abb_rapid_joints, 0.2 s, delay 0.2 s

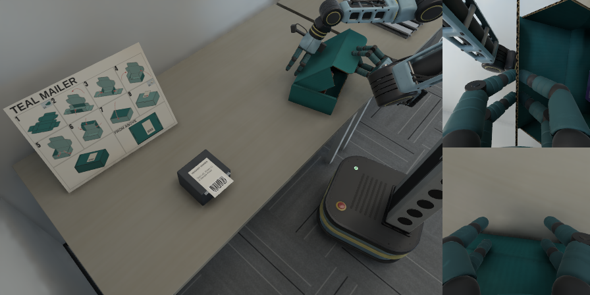R joints 26 -1 -34 67 16 -68 116, 539 -15 826, 29 22 -93, 12 -97 -20, 75, tips 19 -45 131, 19 46 131, -19 45 131, -19 -46 131. L joints 38 5 -127 82 -63 -108 117, 349 -34 939, 95 -19 23, 24 1 -97, 0, tips 18 8 129, 19 -5 129, -19 -5 129, -19 8 130. Torso joints 811. Base. Camera 295 946 1619, 30 -50 -81, -86 -51 -1
T_ROB_R: MoveAbsJ [25.9,-0.8,-34.1,67.0,16.0,-67.9,115.8], vmax, fine, tool0;
T_ROB_R: g_MoveTo 74.7;
T_ROB_R: Set_thumb [18.5,-45.3,131.0];
T_ROB_R: Set_index [18.6,45.5,131.0];
T_ROB_R: Set_middle [-18.6,45.5,131.1];
T_ROB_R: Set_ring [-18.6,-45.6,130.8];
T_ROB_L: MoveAbsJ [37.7,4.8,-127.5,81.7,-63.0,-108.0,116.7], vmax, fine, tool0;
T_ROB_L: g_MoveTo 0.0;
T_ROB_L: Set_thumb [18.4,8.1,129.1];
T_ROB_L: Set_index [18.6,-5.0,129.5];
T_ROB_L: Set_middle [-18.6,-4.8,129.4];
T_ROB_L: Set_ring [-18.6,8.1,130.1];
Set_torso [810.6];
Set_base [0.0,0.0,0.0];

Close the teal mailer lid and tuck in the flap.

T_ROB_R: MoveAbsJ [25.6,-0.6,-34.2,67.4,15.9,-68.0,116.0], vmax, fine, tool0;
T_ROB_R: g_MoveTo 74.9;
T_ROB_R: Set_thumb [18.5,-45.0,131.0];
T_ROB_R: Set_index [18.6,45.2,131.0];
T_ROB_R: Set_middle [-18.6,46.5,131.1];
T_ROB_R: Set_ring [-18.6,-45.9,130.5];
T_ROB_L: MoveAbsJ [36.6,13.1,-118.7,99.7,-57.9,-100.4,109.0], vmax, fine, tool0;
T_ROB_L: Set_thumb [18.1,-3.1,123.7];
T_ROB_L: Set_index [18.6,21.0,112.9];
T_ROB_L: Set_middle [-18.6,19.9,112.7];
T_ROB_L: Set_ring [-18.6,-17.3,115.0];
Set_base [-0.1,-0.1,0.0];
